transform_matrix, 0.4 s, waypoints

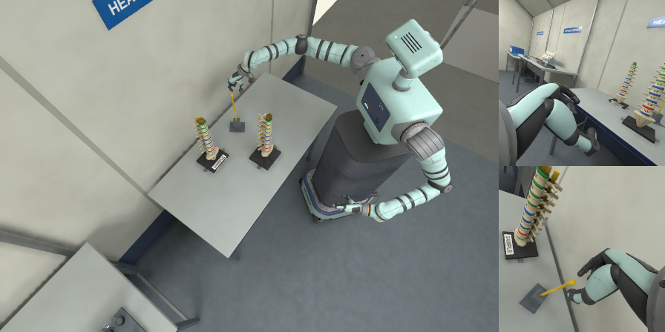R 638 -375 1062, -5 1 -100, 95 -31 -5, 17, tips 13 18 104, 13 59 105, 5 36 62. L 296 269 873, 37 -85 -39, -93 -31 -20, 34, tips 13 -7 93, 13 -72 93, 5 -37 62. Base. Camera 771 593 2056, -8 -46 -89, -97 25 -4
right matrix: 0.307 0.951 -0.047 0.638 0.952 -0.306 0.011 -0.375 -0.004 -0.048 -0.999 1.062; gripper: 0.017; thumb: 0.013 0.018 0.104; index: 0.013 0.059 0.105; middle: 0.005 0.036 0.062
left matrix: -0.050 -0.929 0.366 0.296 -0.436 -0.309 -0.845 0.269 0.899 -0.202 -0.390 0.873; gripper: 0.034; thumb: 0.013 -0.007 0.093; index: 0.013 -0.072 0.093; middle: 0.005 -0.037 0.062
base: 0.000 0.000 0.000

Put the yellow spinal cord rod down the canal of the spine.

right matrix: 0.354 0.935 -0.001 0.651 0.935 -0.354 -0.003 -0.396 -0.003 0.001 -1.000 1.048; gripper: 0.018; thumb: 0.013 0.017 0.105; index: 0.013 0.061 0.105; middle: 0.005 0.037 0.063
left thumb: 0.014 -0.007 0.093; middle: 0.005 -0.036 0.062
